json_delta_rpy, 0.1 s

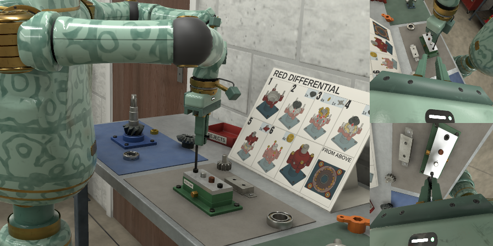R 401 49 138, -2 1 -100, -41 -91 0, 5. L 410 209 256, 3 -77 -64, -100 -3 -1, 22. Base. Camera 390 -1222 540, -2 96 -27, 100 3 3

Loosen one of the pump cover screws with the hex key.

{"right": {"position": {"x": 0.1, "y": 1.2, "z": 0.0}, "rotation": {"roll": 0.1, "pitch": -0.1, "yaw": 6.5}, "grip": 0.00}}
